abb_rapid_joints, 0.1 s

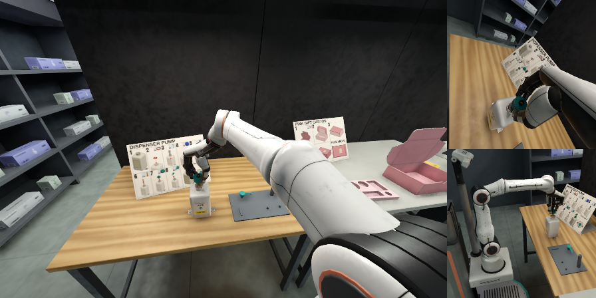R joints -10 -7 103 8 63 -62, 545 179 963, 1 1 -100, 71 70 1, 35, tips 21 38 176, 33 94 178, 8 96 178, -14 62 79, -31 59 72. Torso joints 280. Base. Camera 31 144 1374, 87 -13 -48, -14 -99 0
MoveAbsJ [-9.6,-7.3,103.2,8.2,63.4,-61.7], vmax, fine, tool0;
g_MoveTo 35.5;
Set_thumb [21.3,38.3,176.1];
Set_index [33.4,93.7,177.6];
Set_middle [8.3,96.4,177.6];
Set_ring [-14.0,61.5,78.9];
Set_little [-31.3,59.4,72.2];
Set_torso [280.0];
Set_base [0.0,0.0,0.0];

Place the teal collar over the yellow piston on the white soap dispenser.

MoveAbsJ [-9.5,-7.2,104.3,9.0,62.1,-61.9], vmax, fine, tool0;
g_MoveTo 20.9;
Set_thumb [22.0,56.2,171.3];
Set_index [32.2,85.9,175.9];
Set_middle [8.9,86.1,174.5];
Set_ring [-14.2,61.9,78.5];
Set_little [-30.7,59.3,72.3];
Set_base [0.0,-0.1,0.0];
